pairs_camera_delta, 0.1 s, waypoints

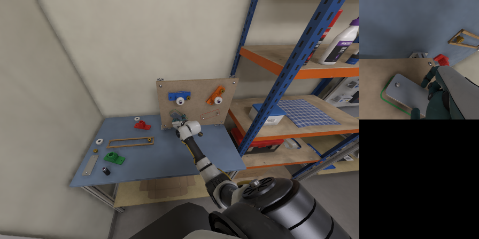R -3 -12 862, -7 -65 76, -71 57 42, 28, tips 16 18 108, 17 77 108, 6 45 63, -10 43 56, -22 42 51. Base. Head -30 42. Camera 1544, 0 -74 -67

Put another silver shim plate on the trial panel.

position x=+1 y=-1 z=+0 rotation rx=-0.6 ry=+0.7 rz=+0.7 grip=-15 thumb thumb_x=+0 thumb_y=+15 thumb_z=-6 index index_x=+2 index_y=-16 index_z=-7 middle middle_x=+0 middle_y=-1 middle_z=+1 ring ring_x=+0 ring_y=+0 ring_z=+0 little little_x=+1 little_y=-1 little_z=+0 | base forward=+0 left=+0 turn_left=+0.0 | head pan=+0.9 tilt=+0.0
